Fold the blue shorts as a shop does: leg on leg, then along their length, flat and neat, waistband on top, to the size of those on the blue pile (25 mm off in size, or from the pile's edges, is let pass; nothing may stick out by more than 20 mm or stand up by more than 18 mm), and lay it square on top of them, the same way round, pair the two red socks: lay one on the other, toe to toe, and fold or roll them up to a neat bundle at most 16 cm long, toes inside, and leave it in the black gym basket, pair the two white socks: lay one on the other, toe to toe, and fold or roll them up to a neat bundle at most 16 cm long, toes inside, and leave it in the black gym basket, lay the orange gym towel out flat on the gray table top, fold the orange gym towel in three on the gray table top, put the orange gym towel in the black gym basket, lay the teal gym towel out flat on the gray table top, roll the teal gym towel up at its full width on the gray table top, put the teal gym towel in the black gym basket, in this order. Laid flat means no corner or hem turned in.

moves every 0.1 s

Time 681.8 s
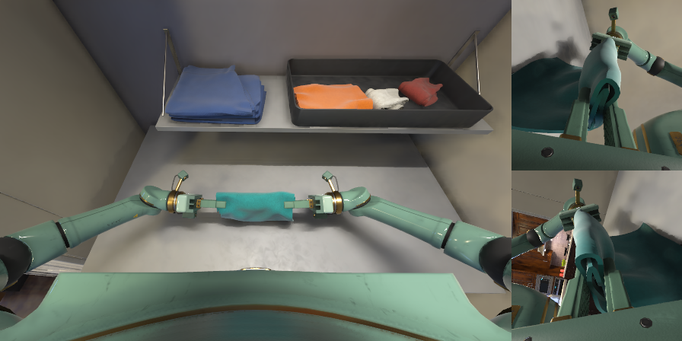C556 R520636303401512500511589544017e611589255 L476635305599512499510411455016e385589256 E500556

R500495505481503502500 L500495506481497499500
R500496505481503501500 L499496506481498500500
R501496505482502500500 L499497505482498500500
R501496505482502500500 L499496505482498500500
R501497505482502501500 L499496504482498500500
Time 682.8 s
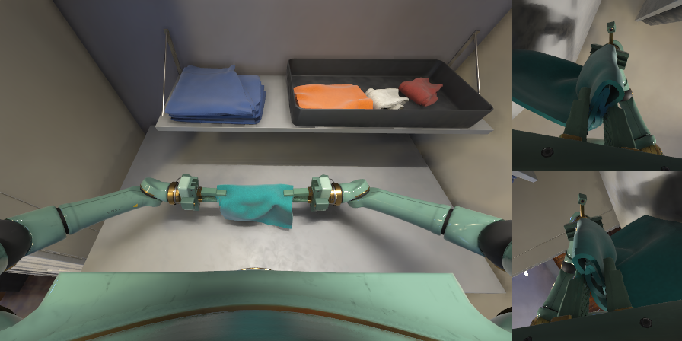C556 R520632308401511500510597476016e611585262 L475631310599511500511403523016e385584262 E500556

R501498503484502500500 L500497503484499500500
R501498503485502500500 L500497503485499500500
R500498503486502500500 L499498503486498500500
R500498503486501500500 L499499502486498500500
R501498502487501500500 L499499502486499500500
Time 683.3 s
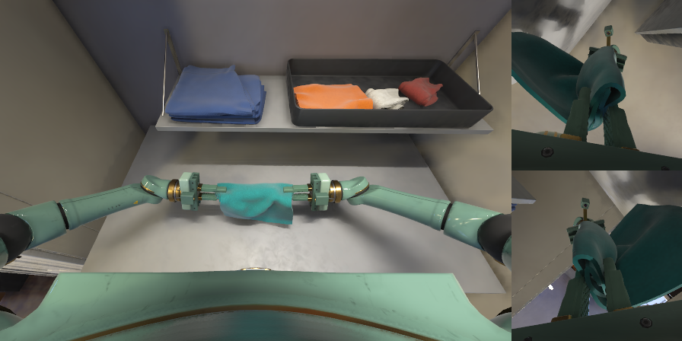C556 R520631310401510500509586450016e611583264 L476630312599511499510413549016e385583264 E500556

R501499502488502500500 L499499502487499500500
R501499502488502500500 L500499502489499501500
R501499502489501500500 L500499501489499501500
R501500501490501500500 L499499501490499500500
R500500501491501500500 L499499502491499500500
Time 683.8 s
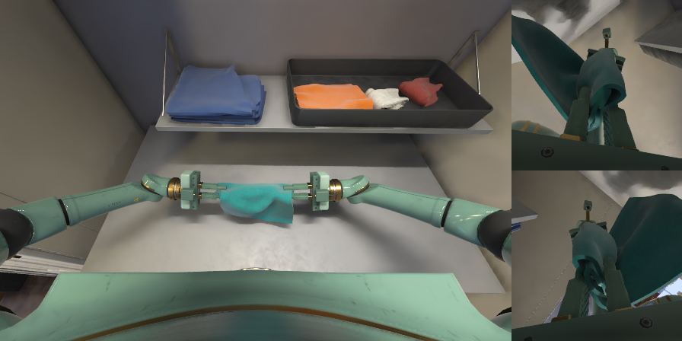C556 R520631311401510500508574434016e611582265 L476630313599511499509425566016e385582266 E500556

R500499501492501500500 L499500501492499500500
R501499500495501500500 L499500500495499500500
hold
R501500500499500500500
R500500500
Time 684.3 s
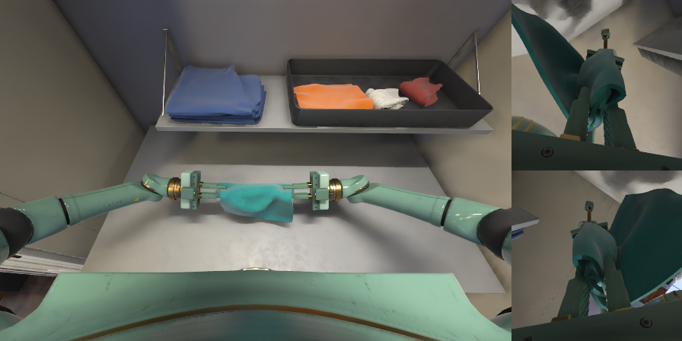C556 R520631311401510500507570429016e611582266 L476630313599511499509429570016e385582267 E500556

hold
hold
hold
hold
hold
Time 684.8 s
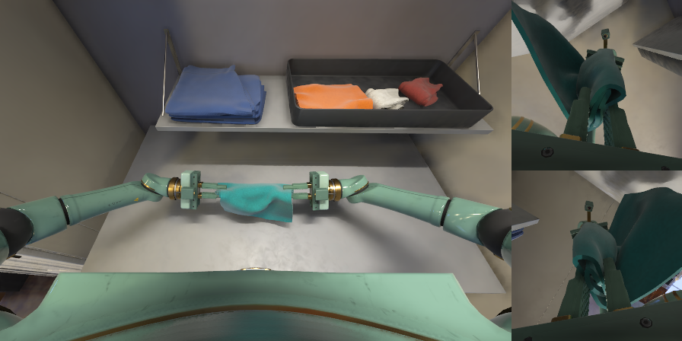C556 R520631311401510500507570429016e611582266 L476630313599511499509429570016e385582267 E500556

hold
hold
hold
hold
hold
hold
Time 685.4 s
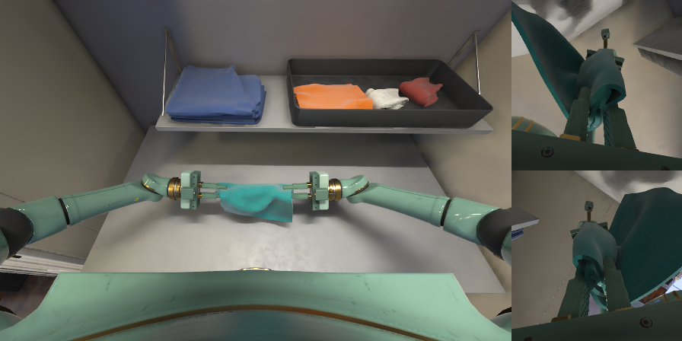C556 R520631311401510500507570429016e611582266 L476630313599511499509429570016e385582267 E500556

R501503500497501500500 L500503500496499500500
R501507500494501500500 L500506500493499500500
R501509500492501500500 L499508500492499501500
R501509500491501499500 L499509500491499501500
R501509500490501499500 L500509499490499500500
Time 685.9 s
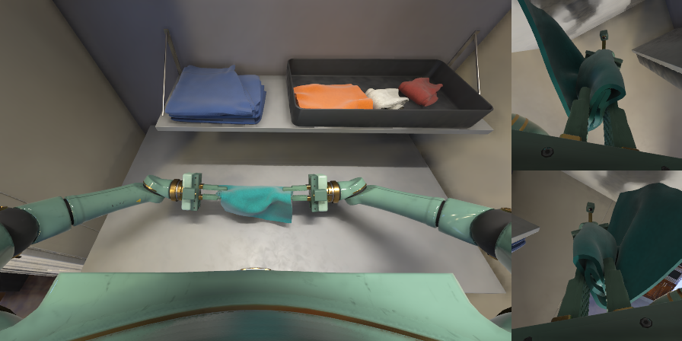C556 R520635311401510500506562422016e609583267 L476634313599511499508438578016e387583267 E500556

R501510500489502499500 L499509499489499500500
R500510500489502500500 L499510500489499501500
R500510500488502500500 L500510500489498501500
R501510500487501499500 L499510499487498501500
R501509499487501499500 L499509499487498501500
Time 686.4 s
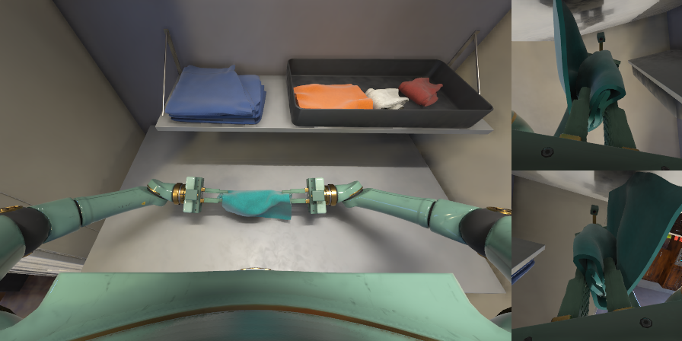C556 R520640311401511501504544410016e606585268 L476639313599512499506456590016e390585268 E500556

R501509498487502498500 L500508499487498502500
R501508497487503496500 L500508497486498503500
R501507494486503495500 L499508494486497505500e496494502
R501507491486503496500 L499507490486497505500
R501507488485503496500 L499506488485498505500
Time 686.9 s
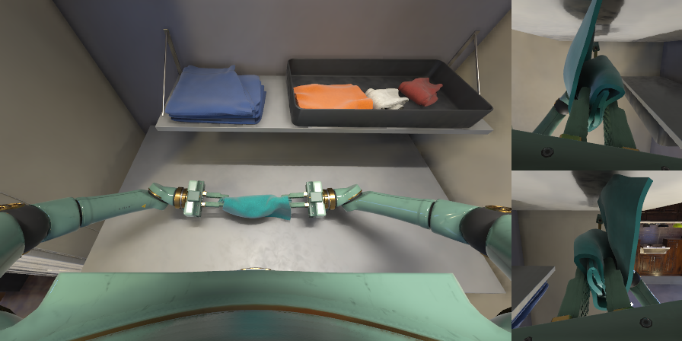C556 R520645309402517502502519402016e607585268 L476644311598518500503481598016e389584269 E500556

R500507486485503495500 L499507487485498505500
R501507487485503495500 L498507487485497505500
R501507487484503495500 L498507486485497505500
R501507488485503495500 L499506487485496505500
R501507489485504495500 L499506489485495506500
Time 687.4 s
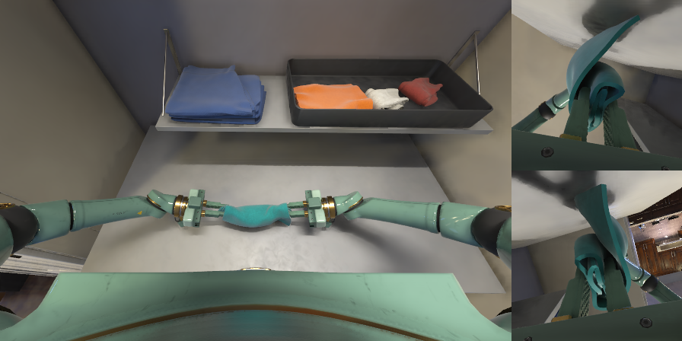C556 R520649302404526501496491400016e610582267 L476648304596526500498509600016e386581268 E500556

R501506489485505495500 L499506489485495506500
R502506489485505495500 L499506489485495505500
R501506489485505495500 L498506489485495505500
R501506489486505495500 L498506489485495505500
R501506490486505495500 L499506490486495505500
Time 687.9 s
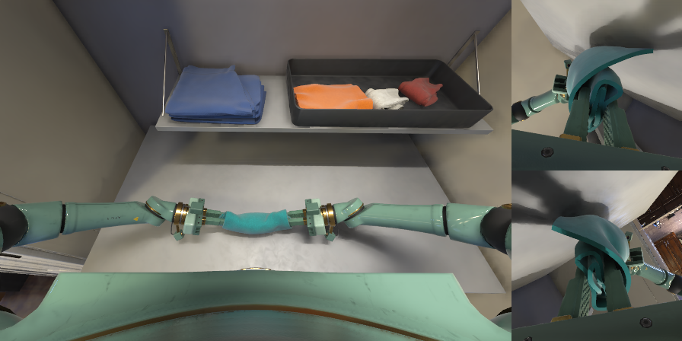C556 R520653296406535502485464408016e612580267 L476651298594535500486536592016e384579268 E500556

R501506490486505496500 L499505490486495505500
R502506491486505496500 L499505491486495504500
R501506492487505496500 L499506492487495504500
R501506493488506496500 L499506493488495504500
R501505493488506496500 L499505493488495504500
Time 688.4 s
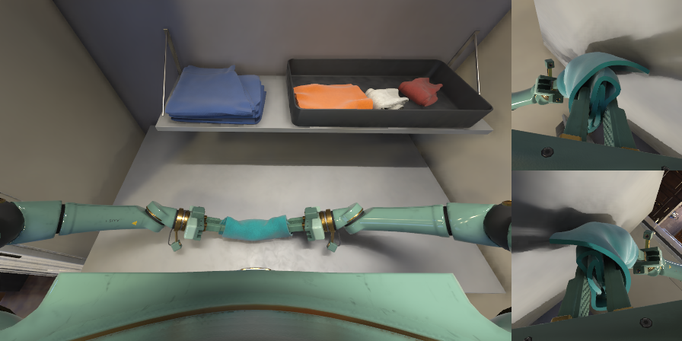C556 R520656291409542502473444421016e612579268 L475655293591542500474556579016e384577269 E500556

R501505494489505497500 L500504494489495503500
R501505495489505497500 L500505494490495503500
R501505495490505497500 L499505495490495503500
R501504495491505498500 L499504495491495503500
R500504495492504498500 L499504496491496503500
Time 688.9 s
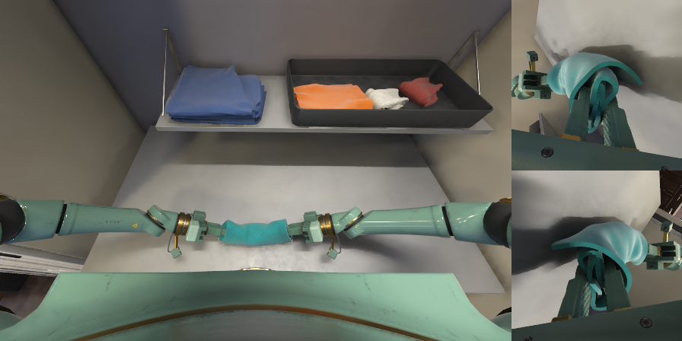C556 R520659288412547502463432437016e612578269 L475658290588547500464568564016e384577271 E500556

R500504496492504498500 L499504496492496502500
R501504497492504498500 L500504497493496502500
R501503497493503498500 L500503497494497502500
L499501498496498501500
R500500500
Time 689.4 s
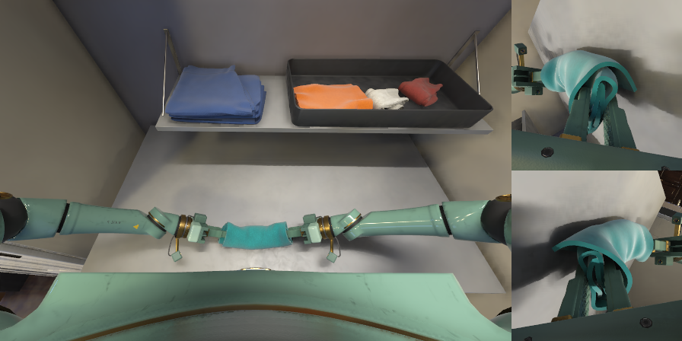C556 R520661287413550501457426448016e611578271 L475660289587550499458574553016e385576272 E500556

hold
hold
R501500499500500499510
R501500499500500499508
hold
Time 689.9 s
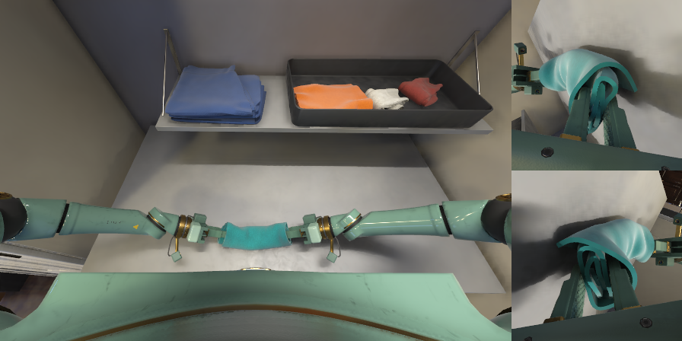C556 R520661287414550501457427447025e611578271 L475660289587550499458574553016e385576272 E500556

R500499500499500500497
hold
hold
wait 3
R503500500
R507499500
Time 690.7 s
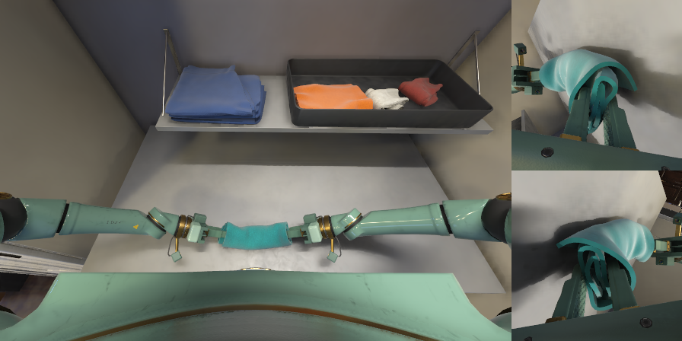C556 R521661287414550500457426448024e611577271 L475660289587550499458574553016e385576272 E500556

R511499499
R513498499
R514497500
R514496500
R515495500498502500500
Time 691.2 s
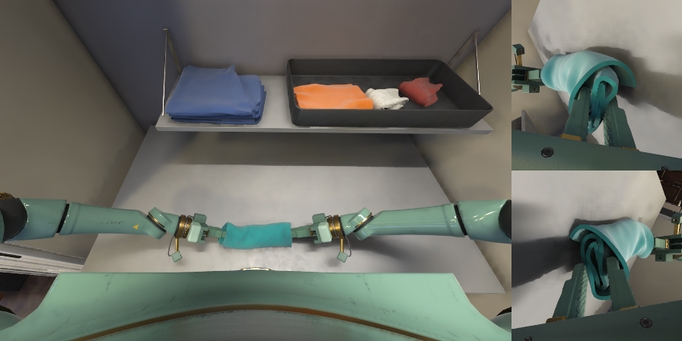C556 R528659287414550501456426448023e615574269 L475660289587550500458574553016e385576272 E500556

R515494500495503500500
R514492499492505501500
R512491500489506501500
R510491499486507500500
R507492500486508500500
